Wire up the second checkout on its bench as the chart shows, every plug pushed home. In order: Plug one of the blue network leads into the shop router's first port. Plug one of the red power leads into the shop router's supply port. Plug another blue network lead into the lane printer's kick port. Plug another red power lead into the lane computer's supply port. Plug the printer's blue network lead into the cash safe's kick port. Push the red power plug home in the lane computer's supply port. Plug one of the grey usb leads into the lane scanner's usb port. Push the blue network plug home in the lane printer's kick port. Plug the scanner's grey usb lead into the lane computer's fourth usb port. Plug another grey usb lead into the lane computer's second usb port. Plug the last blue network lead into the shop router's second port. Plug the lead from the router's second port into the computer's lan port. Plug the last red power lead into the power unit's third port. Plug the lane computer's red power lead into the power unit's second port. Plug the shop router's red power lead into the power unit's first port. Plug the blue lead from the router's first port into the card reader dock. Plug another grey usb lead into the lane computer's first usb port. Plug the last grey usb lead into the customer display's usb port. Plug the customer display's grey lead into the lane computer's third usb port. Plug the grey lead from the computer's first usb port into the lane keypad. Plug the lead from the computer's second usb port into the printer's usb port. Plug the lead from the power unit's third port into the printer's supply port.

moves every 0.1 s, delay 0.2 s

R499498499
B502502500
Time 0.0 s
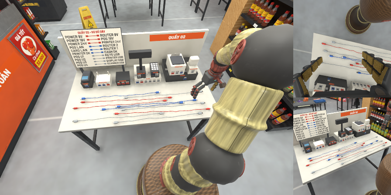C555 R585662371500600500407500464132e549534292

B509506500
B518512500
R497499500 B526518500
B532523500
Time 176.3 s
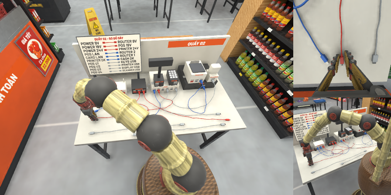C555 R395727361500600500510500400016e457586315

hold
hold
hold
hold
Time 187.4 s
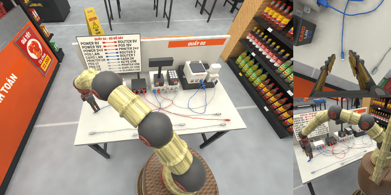C555 R395715379500600500554500416050e462586321

hold
R501498500
hold
hold
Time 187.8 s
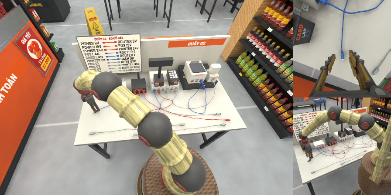C555 R395716378500600500554500416050e461587321

hold
hold
R502502499500499500476
R503507499500498500500
R503512499500498500500
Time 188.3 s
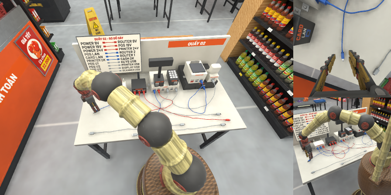C555 R395717378500600500554500416050e461587321

R502513499500498500500
R502512499
R501507499
R501502499
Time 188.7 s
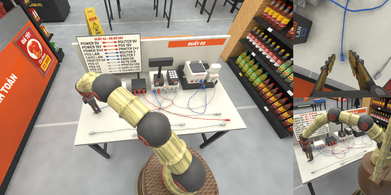C555 R395723378500600500557500418046e460590322

hold
R502498499500500500474
hold
hold
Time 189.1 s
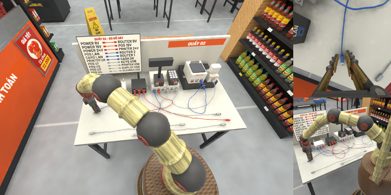C555 R395724378500600500557500418025e460592322

hold
hold
hold
hold
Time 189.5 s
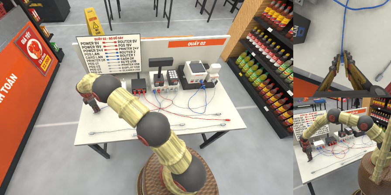C555 R395724378500600500557500418012e460592322

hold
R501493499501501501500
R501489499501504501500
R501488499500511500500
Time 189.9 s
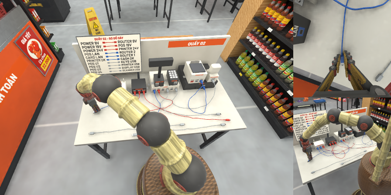C555 R395724378500600500556500417012e460592322

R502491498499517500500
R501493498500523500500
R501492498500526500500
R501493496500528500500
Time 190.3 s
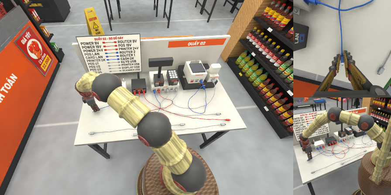C555 R395721378500600500540500408013e461589322

R502495494500528500500
R502499494500528500500
R502501495500527500500
R502503497500525500500
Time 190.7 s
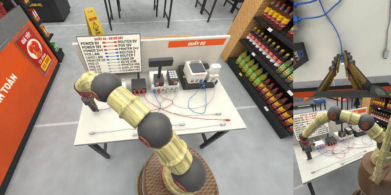C555 R395719376500600501499501400013e461587320

R502504498500523501500
R501503499500519501500
R502502499500514500500
R501504499500508500500
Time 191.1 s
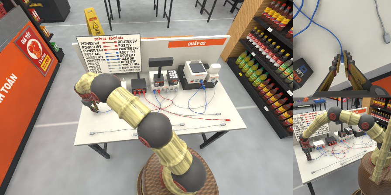C555 R395721375500600500463500407012e460588320

R501507499501503500500
R501504497506500497500
R500500496513500494500
R499498494516500492500
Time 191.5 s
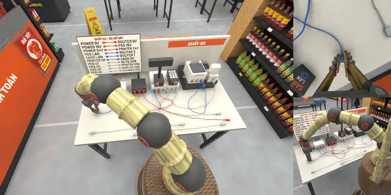C555 R395724375501600502454502411012e460590320

R499498494516500491500
R499499495516500491500
R499499496517500492500
R499499495517499492500
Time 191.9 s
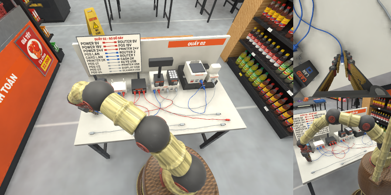C555 R395724373513596524455527415012e455589313

R499499495516499492500
R499499495516500492500
R499499496516500492500
R499499496517500492500
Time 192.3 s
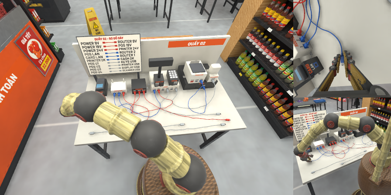C555 R394724372524586546460551424012e449594305

R499498496515500493510
R500497496503500498504
R501496498491500505509
R501495499485500508500
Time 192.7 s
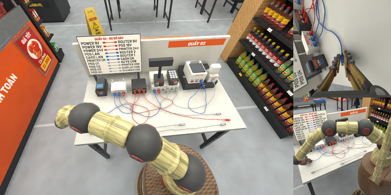C555 R393725370532572561467569436012e443602298

R501496497483499509512
R499497496483499509500
R499497496483500509510
R499497496483500509500
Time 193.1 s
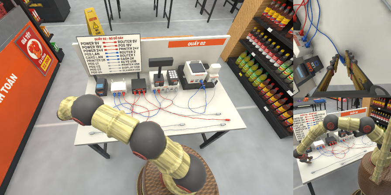C555 R393724369523587545460550423026e447595302

R498496496483500509505
R500497497482500509500
R501498498482500509500
R501497500484500508500
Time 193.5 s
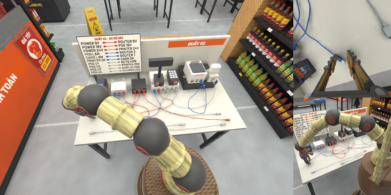C555 R392724368511597522455525414035e452589308

R501497500487500507500
R501497500492500504500
R502498499497500502500
R501497499
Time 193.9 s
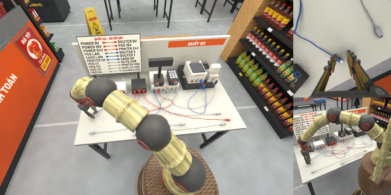C555 R391723368501600502454502411035e457588316

R501494499
R501487500
R502483500
R502486500
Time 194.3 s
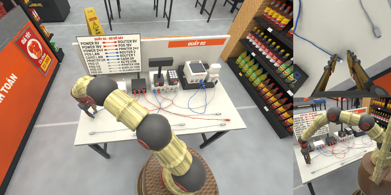C555 R392722368500600500454500411035e458588317

hold
R501498499
hold
R501497500
